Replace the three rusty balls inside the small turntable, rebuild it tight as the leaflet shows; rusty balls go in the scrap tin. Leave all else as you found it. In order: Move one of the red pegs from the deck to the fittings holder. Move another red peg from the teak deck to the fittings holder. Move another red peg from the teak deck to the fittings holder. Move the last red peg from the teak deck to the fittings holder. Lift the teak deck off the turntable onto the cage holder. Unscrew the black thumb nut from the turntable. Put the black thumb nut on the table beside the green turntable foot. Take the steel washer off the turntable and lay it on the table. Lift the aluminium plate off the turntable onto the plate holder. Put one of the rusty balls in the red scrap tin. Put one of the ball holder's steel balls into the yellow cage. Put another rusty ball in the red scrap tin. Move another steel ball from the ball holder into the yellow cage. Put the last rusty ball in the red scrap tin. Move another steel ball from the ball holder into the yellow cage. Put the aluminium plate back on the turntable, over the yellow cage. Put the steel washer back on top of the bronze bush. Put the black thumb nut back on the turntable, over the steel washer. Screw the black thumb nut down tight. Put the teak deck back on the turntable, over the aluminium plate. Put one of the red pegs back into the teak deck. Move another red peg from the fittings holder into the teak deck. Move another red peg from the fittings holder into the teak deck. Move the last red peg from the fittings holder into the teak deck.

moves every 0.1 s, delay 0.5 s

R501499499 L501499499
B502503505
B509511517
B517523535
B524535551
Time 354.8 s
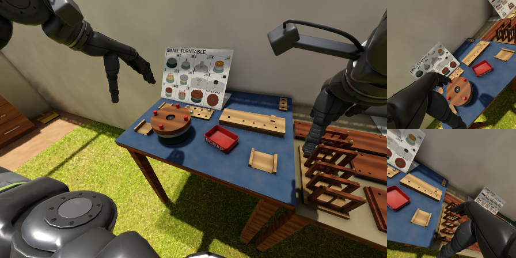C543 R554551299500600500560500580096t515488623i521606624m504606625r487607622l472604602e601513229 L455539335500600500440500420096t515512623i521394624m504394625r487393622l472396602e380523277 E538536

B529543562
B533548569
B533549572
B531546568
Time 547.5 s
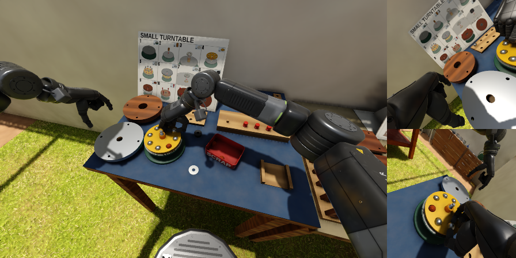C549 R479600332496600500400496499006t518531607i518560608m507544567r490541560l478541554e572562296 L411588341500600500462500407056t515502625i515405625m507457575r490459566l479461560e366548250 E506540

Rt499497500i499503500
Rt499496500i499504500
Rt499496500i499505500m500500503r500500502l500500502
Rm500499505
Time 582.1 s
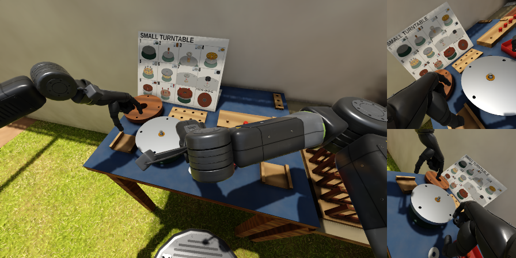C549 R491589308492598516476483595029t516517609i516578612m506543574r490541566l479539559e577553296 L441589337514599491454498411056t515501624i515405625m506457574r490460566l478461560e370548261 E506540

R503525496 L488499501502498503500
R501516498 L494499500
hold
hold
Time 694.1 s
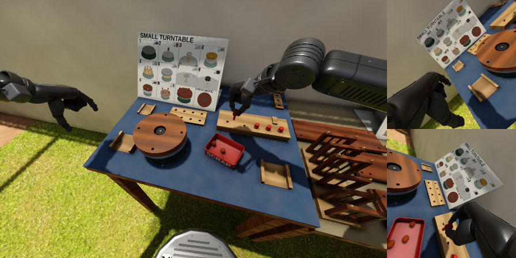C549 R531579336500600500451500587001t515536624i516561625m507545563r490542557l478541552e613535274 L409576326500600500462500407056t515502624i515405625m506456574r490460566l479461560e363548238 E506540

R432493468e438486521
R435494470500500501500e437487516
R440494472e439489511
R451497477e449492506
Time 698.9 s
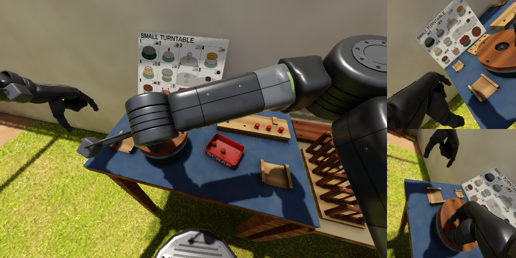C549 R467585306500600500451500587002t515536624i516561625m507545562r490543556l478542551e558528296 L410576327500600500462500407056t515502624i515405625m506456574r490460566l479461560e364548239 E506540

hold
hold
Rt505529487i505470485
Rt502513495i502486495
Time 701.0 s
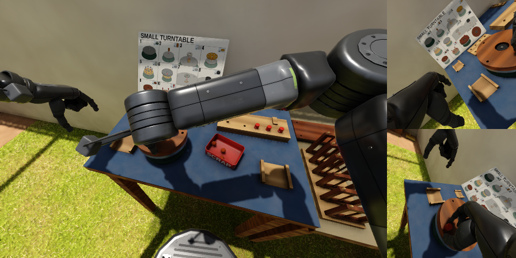C549 R467585306500600500451500587019t515523624i515571625m506543573r490541561l478539556e558526295 L410576327500600500462500407056t515502624i515405625m506456574r490460566l479461560e364548239 E506540

R573509526500497500500r500499501e570516482
R574510526500497500500e569515475
R574509526500498500500e564515470
R575509526500498500500e559516466
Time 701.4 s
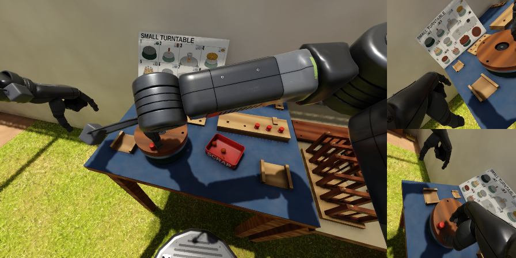C549 R473579309500600500450500587019t515523624i515571625m506543574r490541565l479539559e565524294 L410576327500600500462500407056t515502624i515405625m506456574r490460566l479461560e364548239 E506540

R574509526500497499500
R574510526500497499500
R574510526500497500500
R574510526500498500500
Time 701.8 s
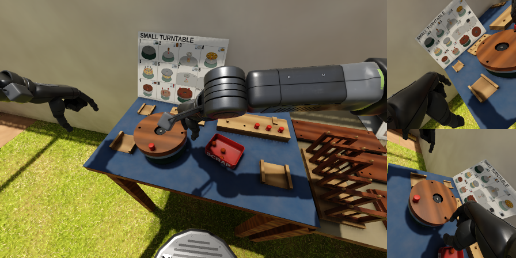C549 R498582318500600500447499585019t515523624i515571625m506543574r490540566l479539559e591530288 L410576326500600500462500407056t515502624i515405625m506456574r490460566l479461560e363548238 E506540

R570508525500498500500e525511471
R562507522500498500500
R548509517500498500500
R532514511500498499500
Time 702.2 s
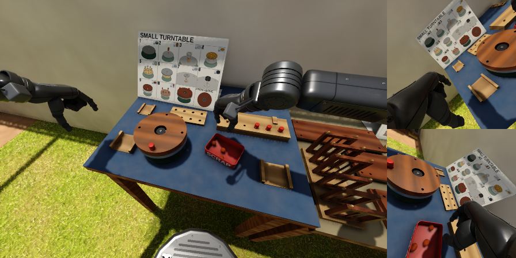C549 R526586329500600500444500583019t515523624i515571625m506543574r490540566l479539559e612536275 L409576326500600500462500407056t515502624i515405625m506456574r490460566l479461560e363548238 E506540

R517512505
hold
hold
hold
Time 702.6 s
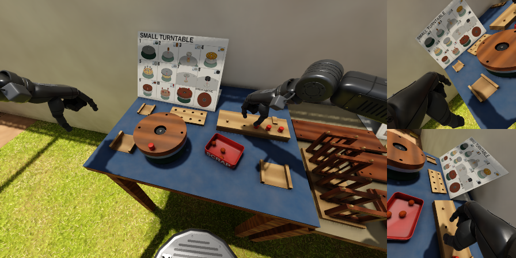C549 R551590339499600500442500581019t515523624i515571625m506543574r490540566l479539559e622541264 L409576326500600500462500407056t515502624i515405625m506456574r490460566l479461560e363548238 E506540

hold
hold
hold
R500507499
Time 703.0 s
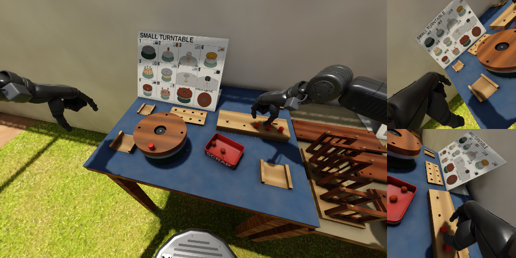C549 R560594342500600499440500580019t515523624i515571625m506543574r490540566l479539559e624544262 L409576326500600500462500407056t515502624i515405625m506456574r490460566l479461560e363548238 E506540

R499514498
R499519498
R500516498
R501510499
hold
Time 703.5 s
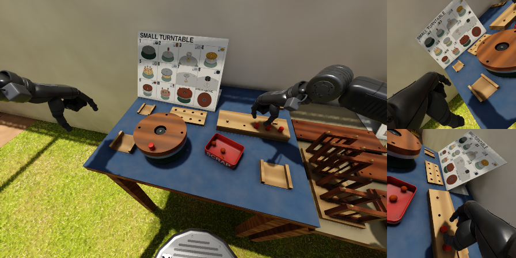C549 R560594342500600500441500580019t515523624i515571625m506543574r490540566l479539559e624544262 L409576326500600500462500407056t515502624i515405625m506456574r490460566l479461560e363548238 E506540

hold
hold
Rt500503500i500497500
Rt500505500i500495500
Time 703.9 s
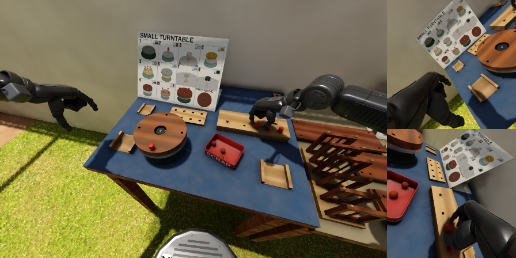C549 R560601342500600500441500580019t515523624i515571625m506543574r490540566l479539559e624547262 L409576326500600500462500407056t515502624i515405625m506456574r490460566l479461560e363548238 E506540

Ri500495500
Rt500504500i500495500
Rt500504500i500495500
Rt500504500i500495500
Rt500504500i500494500
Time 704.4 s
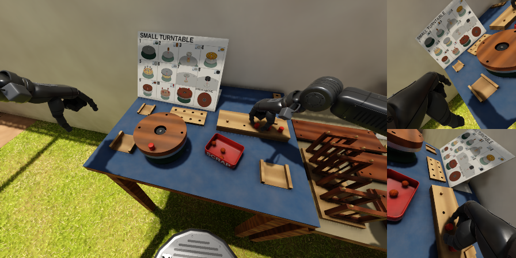C549 R560602342500600500441500580016t515525624i515569626m506543574r490540566l479539559e624547262 L409576326500600500462500407056t515502624i515405625m506456574r490460566l479461560e363548238 E506540

Rt500504500i501494500
Rt500499500i500498500
Rt501512496i502486495m500500499r500500499l500500499
Rt503525490i505474488m500500497r500500497l500500497
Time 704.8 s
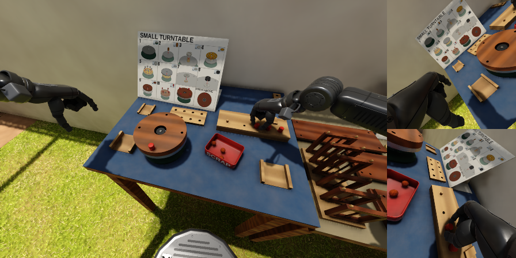C549 R560601342500600500441500580008t515530624i515563626m506543574r490540566l479539559e624547262 L409576326500600500462500407056t515502624i515405625m506456574r490460566l479461560e363548238 E506540

Rt504534484i507467482
Rm500500497r500500497
R501495499t504533484i507467482m500500497r500500497l501501498
R501492499m500500497l501501498
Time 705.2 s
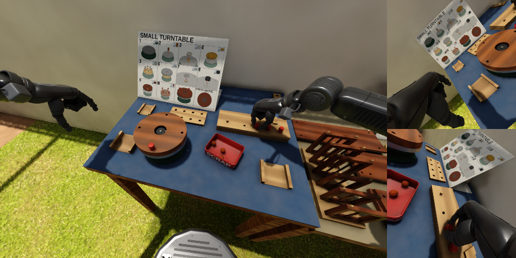C549 R560601342500600500441500580005t515531625i516560626m506543574r490540566l479539559e624547262 L409576326500600500462500407056t515502624i515405625m506456574r490460566l479461560e363548238 E506540

R501486499m500500497r500500497l501501498
R500482498m500500497l500500498e500491499
R500475499m500500497r500501497l500500498e500488499
R497470499e499487500
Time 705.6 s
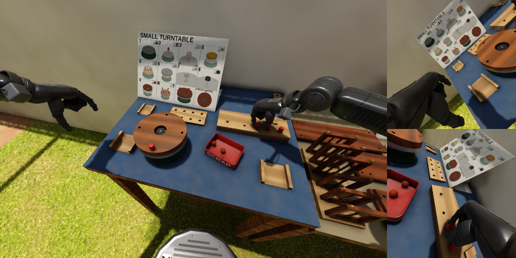C549 R560601342500600500441500580002t515534624i516558625m506543571r490540562l479540556e624547262 L409576326500600500462500407056t515502624i515405625m506456574r490460566l479461560e363548238 E506540

R481472497500499500500m500500497r500501498l500501498e493488509
R461477495500498500500e487488517
R442483492500496500500e479487526
R432484491500496500500m500501498r499501499e473487531
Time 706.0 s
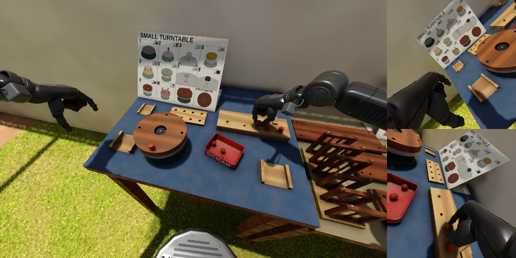C549 R560597342500600500441500580002t515534624i516559625m506544567r490540559l479540553e624546262 L409576326500600500462500407056t515502624i515405625m506456574r490460566l479461560e363548238 E506540

R428485490500495500500e467486534
R428486490500495500500e463485534
R429485490501495501500e458485533
R429485490501496501500e454483531
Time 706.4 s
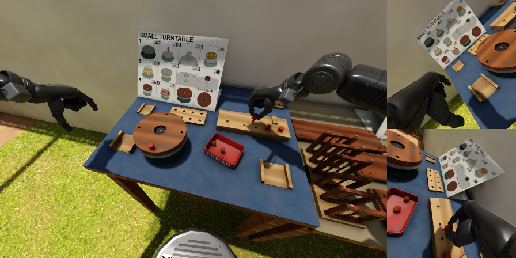C549 R551587341500600500439500579002t515534624i516558625m506544564r490541557l478541551e621541265 L409576326500600500462500407056t515502624i515405625m506456574r490460566l479461560e363548238 E506540

R428485490500496501500
R429486490500496500500
R428486490500495500500
R428485490501495501500e439487520
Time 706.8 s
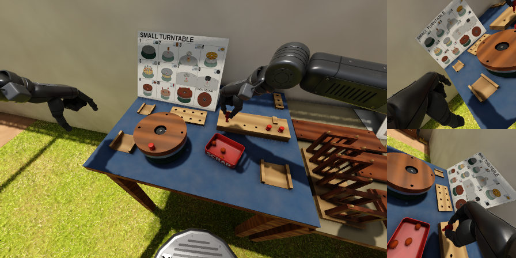C549 R527582337501600500435501576003t515534624i516558625m506545562r490542556l478541551e610535277 L409576326500600500462500407056t515502624i515405625m506456574r490460566l479461560e363548238 E506540

R429485490501495501500e439488515
R430485490501496501500e437490511
R434487490500496500500e438494507
R440488492500496500500e441496503
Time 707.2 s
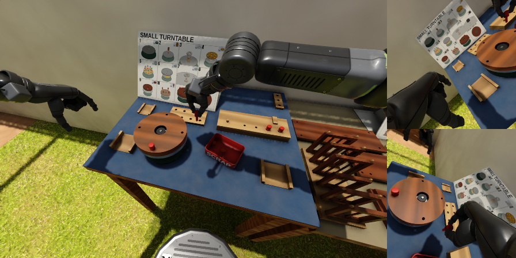C549 R497577333500600500430501572003t515534624i516558625m506545562r490542556l478541551e591530288 L409576326500600500462500407056t515502624i515405625m506456574r490460566l479461560e364548238 E506540

R452495493e454499500
R465504495501498501500e466504500
R480513496e479507501
R490518498
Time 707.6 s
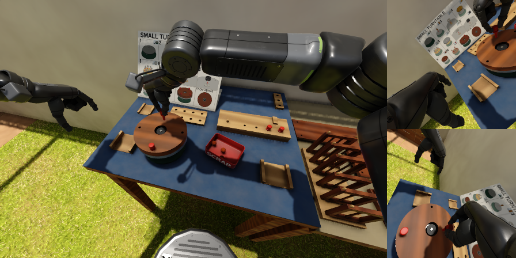C549 R470572330500600500426500567003t515534624i516558625m506545562r490542556l478541551e568526294 L410576326500600500462500407056t515502624i515405625m506456574r490460566l479461560e364548238 E506540

R497514498
hold
hold
R501499499
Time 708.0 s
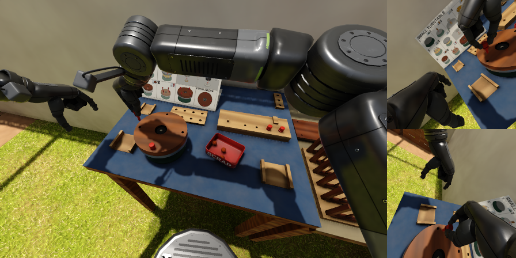C549 R452571327500600500424500564003t515534624i516558625m506545562r490542556l478541551e550525295 L410576326500600500462500407056t515502624i515405625m506456574r490460566l479461560e364548238 E506540

hold
hold
hold
R502502500
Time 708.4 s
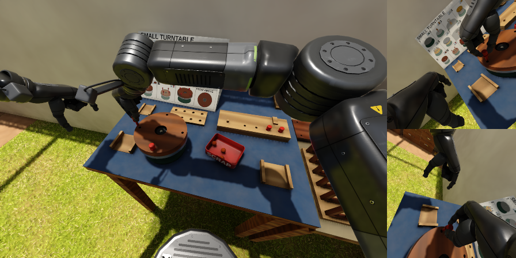C549 R450576327500600500423500564003t515534624i516558625m506545562r490542556l478541551e547528295 L410576326500600500462500407056t515502624i515405625m506456574r490460566l479461560e364548238 E506540

R503506501
R503507501
R502505500
R501503499
R501503499
R501504499
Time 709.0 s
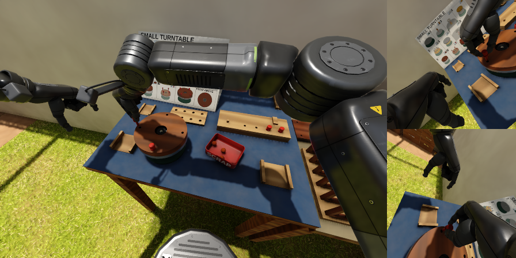C549 R450577327500600500424500564003t515534624i516558625m506545562r490542556l478541551e547528295 L410576326500600500462500407056t515502624i515405625m506456574r490460566l479461560e364548238 E506540

R501504499
hold
hold
hold
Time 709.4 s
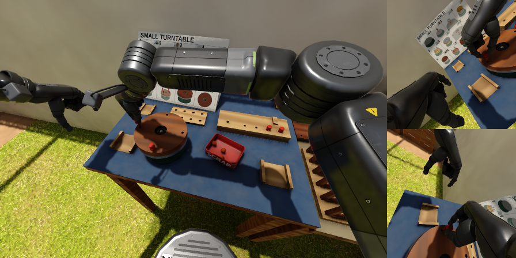C549 R451579328500600500424500564003t515534624i516558625m506545562r490542556l478541551e548529296 L410576326500600500462500407056t515502624i515405625m506456574r490460566l479461560e364548238 E506540

R501503499
R501507499e498509502
R501510499e499514503
R501510499e499515503
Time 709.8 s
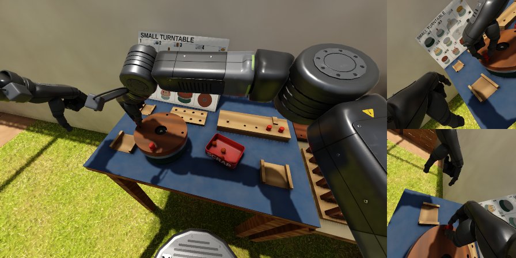C549 R451581328500600500424500564003t515534624i516558625m506545562r490542556l478541551e548530296 L410576326500600500462500407056t515502624i515405625m506456574r490460566l479461560e364548238 E506540

R501511499
R501510499
R501512498
R502513498
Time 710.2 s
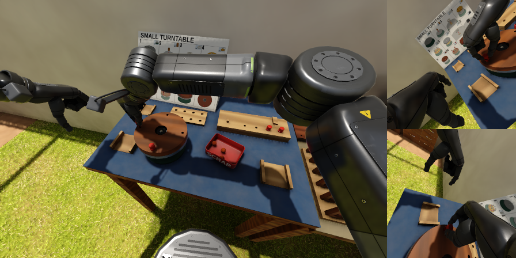C549 R451582328500600500424499564003t515534624i516558625m506545562r490542556l478541551e548531296 L410576326500600500462500407056t515502624i515405625m506456574r490460566l479461560e364548238 E506540

R502512499
R502507500
R502502499
R502500499
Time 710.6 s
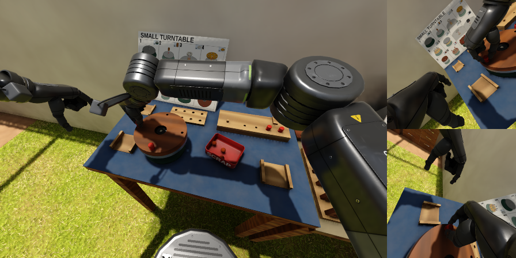C549 R450584328499600501424499565002t515534623i516559625m506545562r490542556l478541551e548535297 L410576326500600500462500407056t515502624i515405625m506456574r490460566l479461560e364548239 E506540

R501500499
hold
hold
hold
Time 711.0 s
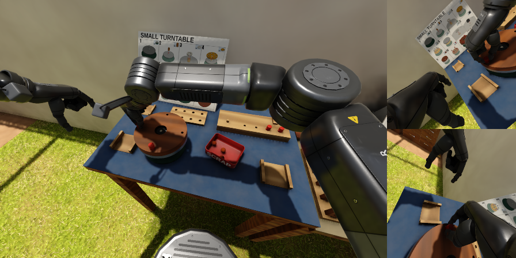C549 R451586328499600501424499565002t515534623i516559625m506545562r490542556l478541551e548536297 L410576326500600500462500407056t515502624i515405625m506456574r490460566l479461560e364548239 E506540

R501498499
R501496499
hold
hold
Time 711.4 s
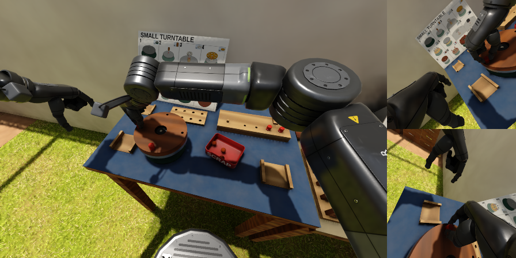C549 R451585328500600500424500565003t515534623i516559625m506545562r490542556l478541551e548536297 L410576326500600500462500407056t515502624i515405625m506456574r490460566l479461560e364548238 E506540

hold
hold
R501497499
Rt502517494i503482493
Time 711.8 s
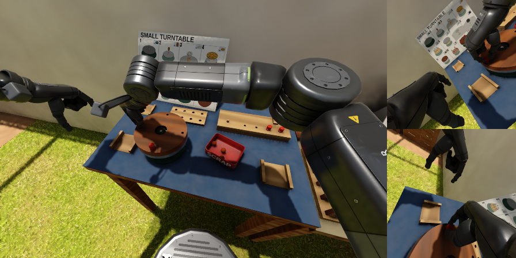C549 R451585328500600500424500565003t515534623i516558625m506545562r490542556l478541551e548535297 L410576326500600500462500407056t515502624i515405625m506456574r490460566l479461560e364548238 E506540

Rt500501500i500499500
Rt500499500i500501500
Rt500499500i500501500
Rt500499499i500501499
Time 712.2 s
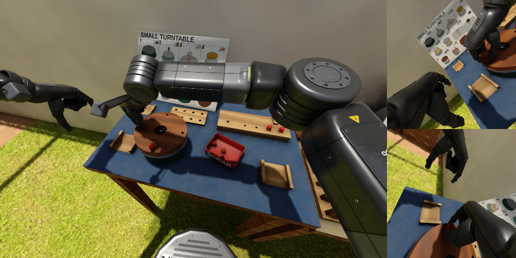C549 R451585328500600500424500564003t515534623i516558625m506545562r490542556l478541551e548535297 L410576326500600500462500407056t515502624i515405625m506456574r490460566l479461560e364548238 E506540

Rt500498499i500502499
Rt500492500i499509499m500499504r500499504l500499501
Rt500492501i499509500l500498505
Rm500499508r501498504
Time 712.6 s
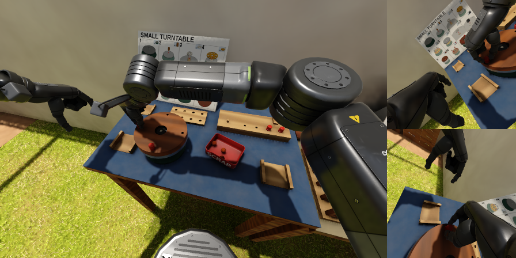C549 R451585328500600500424500564006t515532624i515561626m506545562r490542556l478541551e548535297 L410576326500600500462500407056t515502624i515405625m506456574r490460566l479461560e364548238 E506540

Rm500500504r500499505
Rm500500503l501500502
Rm500500502r500501503
R502493499t500501500r500500502l501500502
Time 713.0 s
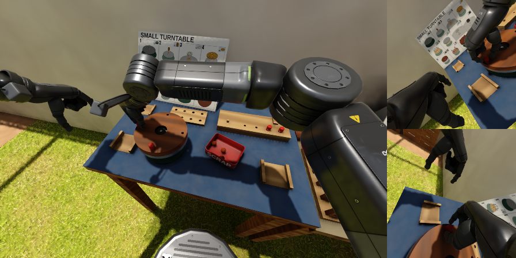C549 R451585328500600500424500564013t515527624i515566625m506544564r490541558l478541552e548535297 L410576326500600500462500407056t515502624i515405625m506456574r490460566l479461560e364548238 E506540

R503482499m500500502r500500502l500500502
R513478500m500500502
R529486501m500500502l500500501
R548498503m500500502e543499500
